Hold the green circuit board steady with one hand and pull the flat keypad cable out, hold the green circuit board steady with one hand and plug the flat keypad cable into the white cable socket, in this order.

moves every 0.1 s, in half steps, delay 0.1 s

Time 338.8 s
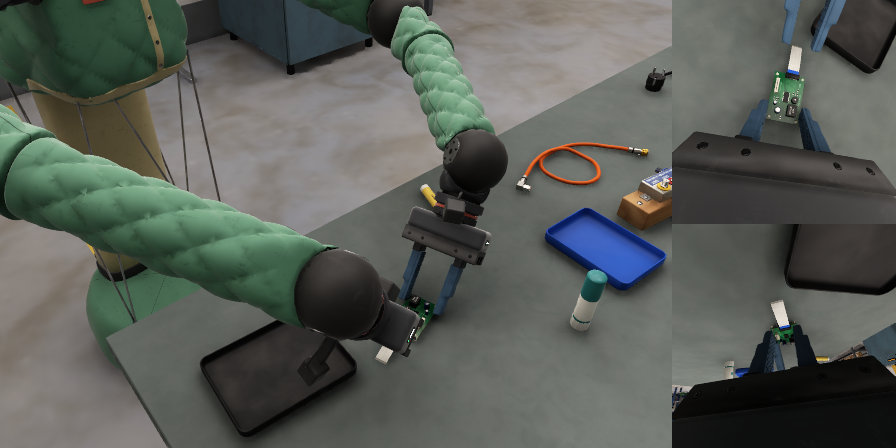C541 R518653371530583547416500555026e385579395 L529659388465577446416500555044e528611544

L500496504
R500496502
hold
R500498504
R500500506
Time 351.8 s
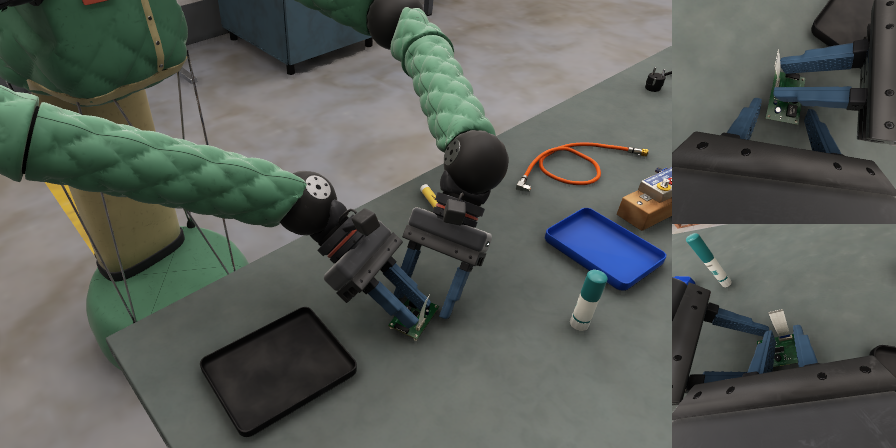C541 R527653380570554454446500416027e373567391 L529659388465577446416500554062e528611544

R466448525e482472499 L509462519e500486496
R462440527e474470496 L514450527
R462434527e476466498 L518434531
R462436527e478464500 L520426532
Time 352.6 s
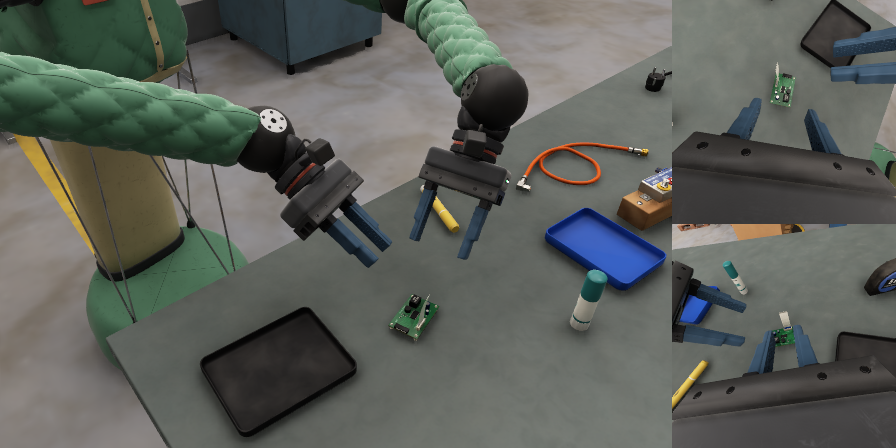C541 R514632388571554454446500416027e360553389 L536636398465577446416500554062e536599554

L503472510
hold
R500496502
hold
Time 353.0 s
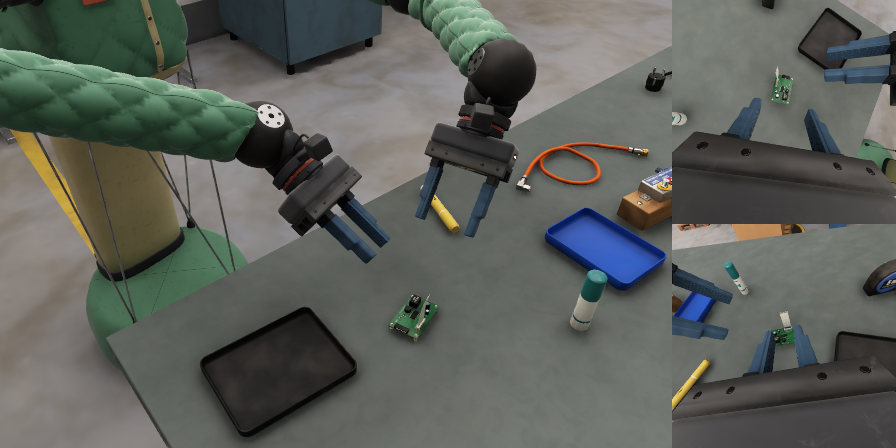C541 R514632388570554454446500416027e360553389 L536631399465577446416500554062e536598555

hold
hold
hold
hold
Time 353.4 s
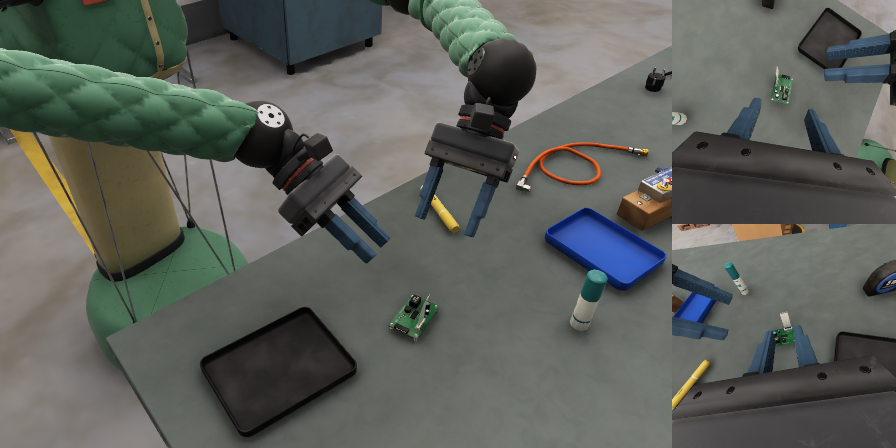C541 R514632388570554454446500416027e360553389 L536631399465577446416500554062e536598555

hold
hold
hold
hold
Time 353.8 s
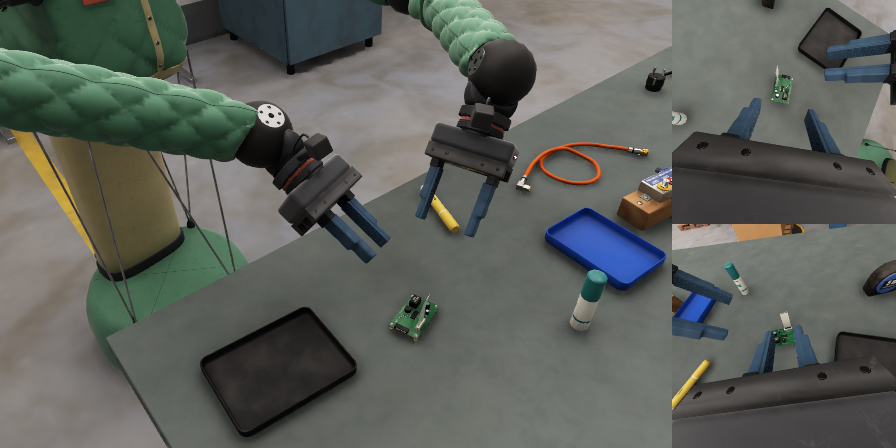C541 R514632388570554454446500416027e360553389 L536631399465577446416500554062e536598555

done
